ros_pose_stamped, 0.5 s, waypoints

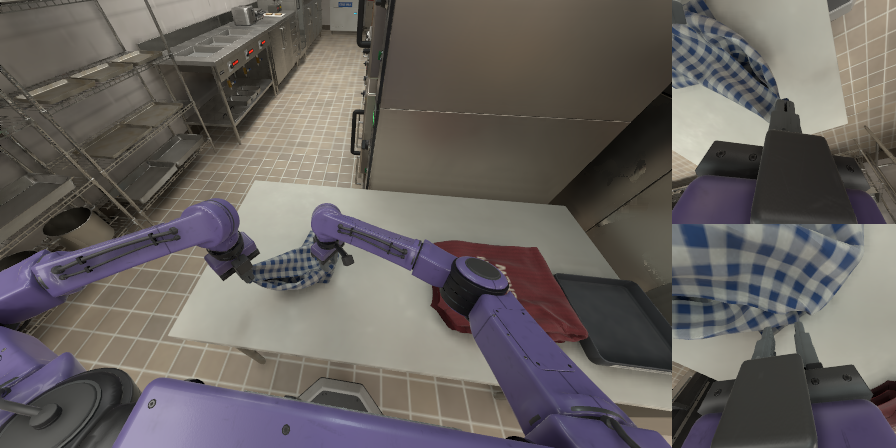R 488 85 58, 0 0 -100, 84 -55 0, 30. L 358 271 172, 0 0 -100, -83 56 0, 2. Base. Head 8 50. Camera 127 11 691, 64 9 -77, 14 -99 0
right_pose: {position: {x: 0.4883, y: 0.0849, z: 0.0579}, orientation: {x: -0.880, y: -0.475, z: -0.001, w: 0.002}}
right_gripper: {position: 0.0303}
left_pose: {position: {x: 0.3585, y: 0.2713, z: 0.1725}, orientation: {x: 0.467, y: -0.884, z: 0.003, w: 0.000}}
left_gripper: {position: 0.0018}
base: {forward: 0.0000, left: 0.0000, turn_left: 0.000}
head: {pan: 0.139, tilt: 0.871}

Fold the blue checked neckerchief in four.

right_pose: {position: {x: 0.4885, y: 0.0855, z: 0.0232}, orientation: {x: -0.902, y: -0.432, z: 0.000, w: 0.002}}
left_pose: {position: {x: 0.3584, y: 0.2712, z: 0.1724}, orientation: {x: 0.467, y: -0.884, z: 0.002, w: 0.000}}
left_gripper: {position: 0.0000}
